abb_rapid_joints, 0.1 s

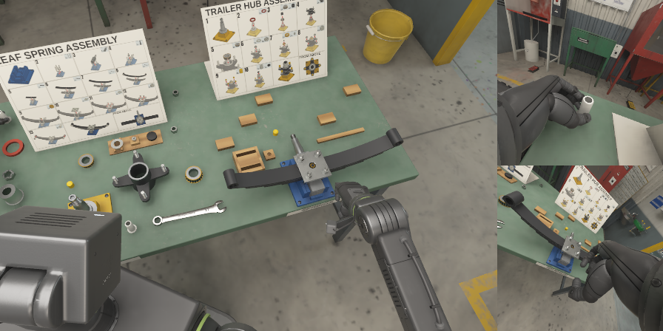R joints 131 85 -122 123 90 -60 14, 453 -306 232, 0 1 -100, 90 43 0, 13, tips 14 21 90, 14 58 92, 6 36 62, -8 34 55, -18 33 50. L joints 49 83 -103 48 65 25 118, 424 753 40, 79 -25 -56, -30 -95 0, 13, tips 12 -24 105, 21 -49 106, 5 -51 106, -8 -35 50, -18 -34 46. Torso joints 711. Base. Camera 78 -211 988, 46 16 -88, 38 -92 3
T_ROB_R: MoveAbsJ [131.4,84.5,-122.0,122.5,90.0,-59.5,14.0], vmax, fine, tool0;
T_ROB_R: g_MoveTo 13.4;
T_ROB_R: Set_thumb [13.7,21.2,90.2];
T_ROB_R: Set_index [14.1,58.1,91.7];
T_ROB_R: Set_middle [5.6,36.3,61.8];
T_ROB_R: Set_ring [-8.4,34.2,55.3];
T_ROB_R: Set_little [-18.2,32.8,49.9];
T_ROB_L: MoveAbsJ [49.4,83.5,-103.4,47.9,65.1,25.1,118.5], vmax, fine, tool0;
T_ROB_L: g_MoveTo 13.4;
T_ROB_L: Set_thumb [12.5,-23.8,104.8];
T_ROB_L: Set_index [20.7,-48.8,106.0];
T_ROB_L: Set_middle [5.2,-50.7,105.8];
T_ROB_L: Set_ring [-8.0,-35.1,50.4];
T_ROB_L: Set_little [-17.7,-34.0,45.8];
Set_torso [710.6];
Set_base [0.0,0.0,0.0];

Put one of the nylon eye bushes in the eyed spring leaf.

T_ROB_R: MoveAbsJ [131.4,84.6,-122.0,122.5,90.0,-59.5,14.0], vmax, fine, tool0;
T_ROB_R: Set_thumb [13.8,21.1,90.2];
T_ROB_R: Set_index [14.0,58.3,91.4];
T_ROB_R: Set_middle [5.6,36.2,61.1];
T_ROB_R: Set_ring [-8.5,34.2,55.5];
T_ROB_R: Set_little [-17.9,32.9,49.9];
T_ROB_L: MoveAbsJ [49.1,95.3,-100.6,64.2,71.2,22.6,108.0], vmax, fine, tool0;
T_ROB_L: g_MoveTo 0.0;
T_ROB_L: Set_thumb [13.6,-30.7,102.7];
T_ROB_L: Set_index [19.3,-45.3,104.3];
T_ROB_L: Set_middle [5.1,-48.4,104.2];
T_ROB_L: Set_ring [-8.2,-34.6,50.7];
T_ROB_L: Set_little [-17.5,-34.0,45.7];
